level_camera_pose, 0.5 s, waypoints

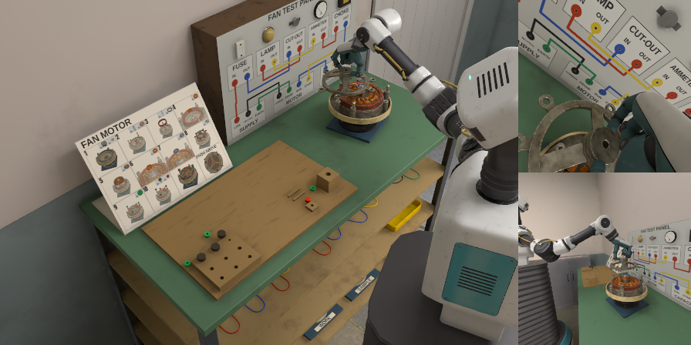R 239 878 1425, 0 100 1, -70 0 71, 22, tips 18 21 107, 17 71 108, 7 45 63, -11 43 56, -22 42 51. Base. Camera 1098, -3 67 74, 100 4 0
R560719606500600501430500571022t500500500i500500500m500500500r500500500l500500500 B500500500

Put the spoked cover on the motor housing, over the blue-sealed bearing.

R574726613500600501437499578007t501520492i504481491l501499501
